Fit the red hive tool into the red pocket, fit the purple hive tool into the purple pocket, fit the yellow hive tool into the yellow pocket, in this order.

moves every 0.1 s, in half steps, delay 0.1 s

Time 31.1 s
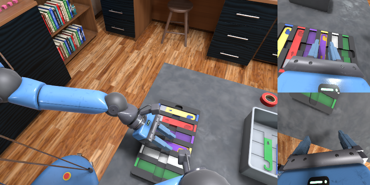C551 R517625260500600500598500517094e443591244 L521644311576557470463500407033e399590334

L500514500
L500508500
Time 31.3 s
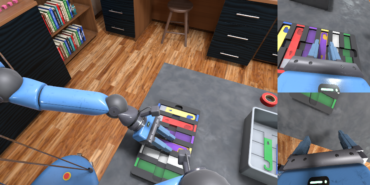C551 R517625260500600500598500517094e443591244 L521646311576557470463500407033e399590334

L498506501
hold
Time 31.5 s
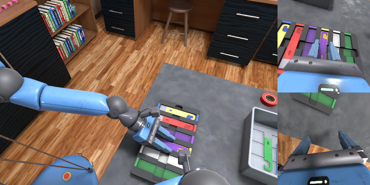C551 R517625260500600500598500517094e443591244 L521647311576557470463500407033e400590334

hold
L500500500500500500481
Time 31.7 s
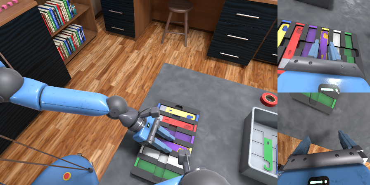C551 R517625260500600500598500517094e443591244 L521648311576557470463500407033e400590334

hold
hold
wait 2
